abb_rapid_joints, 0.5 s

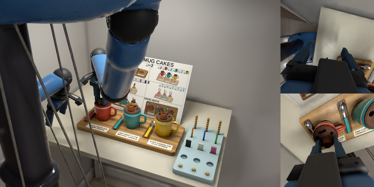R joints -51 29 65 0 -94 53, 413 195 132, 0 0 -100, -4 -100 0, 40. L joints 6 -33 124 -16 -94 97, 217 294 102, -7 27 -96, 97 24 0, 94. Torso joints 845. Base. Camera -432 -582 843, 72 47 -51, 56 -83 3
T_ROB_R: MoveAbsJ [-51.0,29.0,65.0,0.1,-93.9,53.1], vmax, fine, tool0;
T_ROB_R: g_MoveTo 40.5;
T_ROB_L: MoveAbsJ [6.4,-32.9,124.5,-16.2,-93.8,97.0], vmax, fine, tool0;
T_ROB_L: g_MoveTo 93.6;
Set_torso [845.0];
Set_base [0.0,0.0,0.0];

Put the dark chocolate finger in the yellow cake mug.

T_ROB_R: MoveAbsJ [-47.8,23.6,79.8,0.2,-103.1,48.5], vmax, fine, tool0;
T_ROB_L: MoveAbsJ [6.1,-32.9,124.5,-16.3,-93.9,97.2], vmax, fine, tool0;
